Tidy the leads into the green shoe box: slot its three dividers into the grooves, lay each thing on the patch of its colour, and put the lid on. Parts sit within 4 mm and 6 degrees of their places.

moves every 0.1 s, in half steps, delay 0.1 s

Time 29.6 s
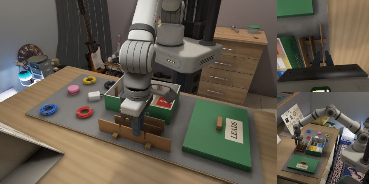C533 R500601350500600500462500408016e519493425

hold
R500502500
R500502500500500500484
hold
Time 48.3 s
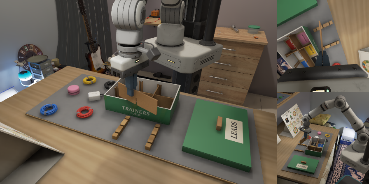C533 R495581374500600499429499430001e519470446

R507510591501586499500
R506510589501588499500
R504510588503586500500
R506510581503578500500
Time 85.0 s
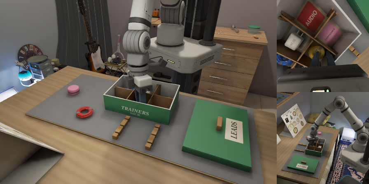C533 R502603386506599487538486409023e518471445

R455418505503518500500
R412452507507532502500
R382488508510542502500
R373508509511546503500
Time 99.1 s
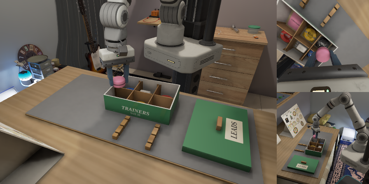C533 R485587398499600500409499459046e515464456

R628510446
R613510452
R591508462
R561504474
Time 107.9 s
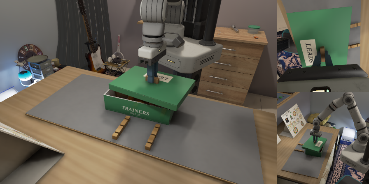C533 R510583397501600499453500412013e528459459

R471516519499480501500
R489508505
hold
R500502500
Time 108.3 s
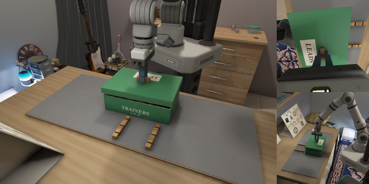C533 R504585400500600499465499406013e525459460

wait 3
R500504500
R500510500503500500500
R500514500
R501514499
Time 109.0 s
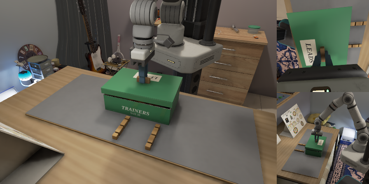C533 R504586400500600499464499407013e524460459

R503514500
R501514501
R500514500
R500514500
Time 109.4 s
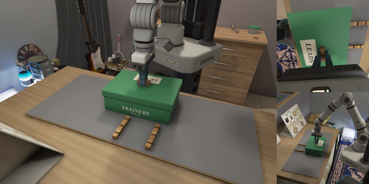C533 R504588400500600500464500407013e524461457

R500514500
R500514500
R500514500
R500512500
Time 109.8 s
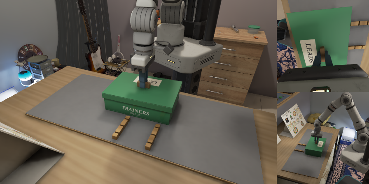C533 R504591400500600500464500407013e523462456

R500512500
R500510500
R500510500
hold
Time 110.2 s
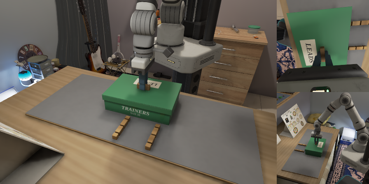C533 R504593400500600500464500407013e523463454

R500502500500500500500
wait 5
R501502501501500499527
hold
hold
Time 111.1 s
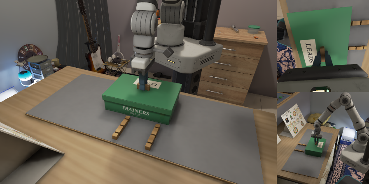C533 R504593400500600500464500407013e523463454

hold
hold
hold
R500500500
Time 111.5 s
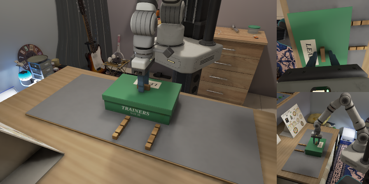C533 R504593400500600500464500407040e523463454

R500478500
R499448501
R504414513
R509394530499500499500
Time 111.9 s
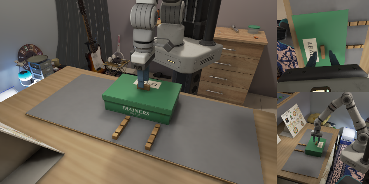C533 R504586400500600500464500407040e524461457

R519396554
R524414574
R524442568
R518464550
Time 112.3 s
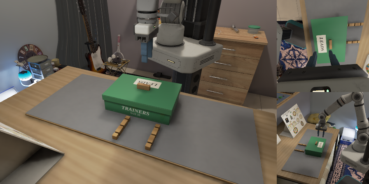C533 R508566412501600499464500407040e531451477

R509484527
hold
hold
hold
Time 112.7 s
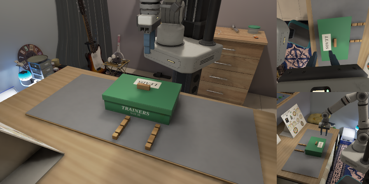C533 R510563417501600500464500407040e534448486

hold
hold
hold
hold
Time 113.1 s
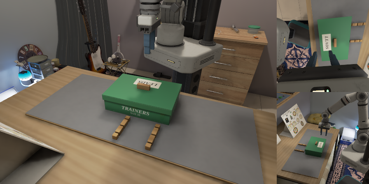C533 R510563417501600500464500407040e534448485

hold
hold
hold
hold
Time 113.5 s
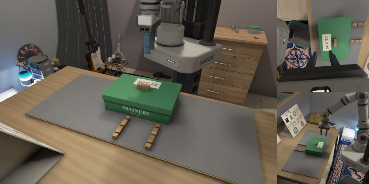C533 R510563417501600500464500407040e534448485

done
